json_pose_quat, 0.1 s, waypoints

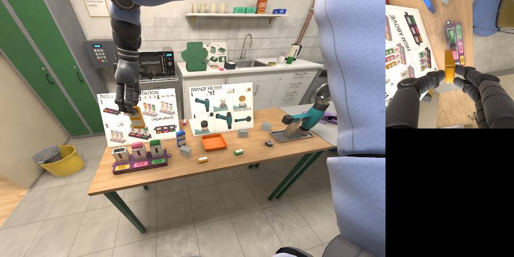R 627 162 300, -2 23 -97, -98 19 6, 17, tips 0 -20 176, 15 18 178, -15 19 178. Base. Head -8 39. Camera 141 -15 560, 77 -11 -63, -15 -99 0
{"arm": {"position": [0.627, 0.162, 0.300], "rotation": [0.064, -0.631, 0.767, 0.094], "gripper": 0.017, "thumb": [0.000, -0.020, 0.176], "index": [0.015, 0.018, 0.178], "middle": [-0.015, 0.019, 0.178]}, "base": [0.000, 0.000, 0.000], "head": [-0.146, 0.678]}

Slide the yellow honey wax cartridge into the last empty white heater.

{"arm": {"position": [0.601, 0.238, 0.255], "rotation": [0.057, -0.693, 0.711, 0.104], "gripper": 0.003, "thumb": [0.000, -0.007, 0.171], "index": [0.015, 0.007, 0.174], "middle": [-0.015, 0.010, 0.175]}, "head": [-0.139, 0.678]}
